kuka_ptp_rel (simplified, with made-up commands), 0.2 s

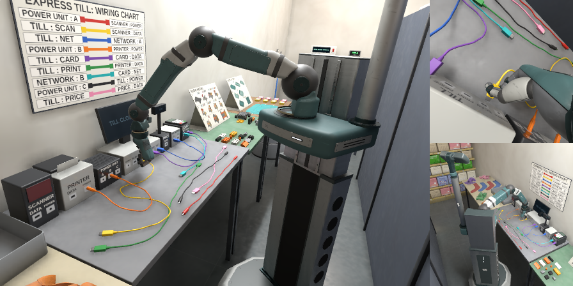R joints 43 66 77 37 -161, 476 -426 846, 28 -53 -80, -37 71 -60, 0, tips 49 48 115, 20 44 119, 5 36 70. Torso joints 752. Base. Camera 757 590 1343, -51 -78 -36, -85 53 5

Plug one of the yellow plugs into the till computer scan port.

PTP_REL {A1 0.17, A2 1.36, A3 -1.48, A4 -0.18, A5 -0.38}
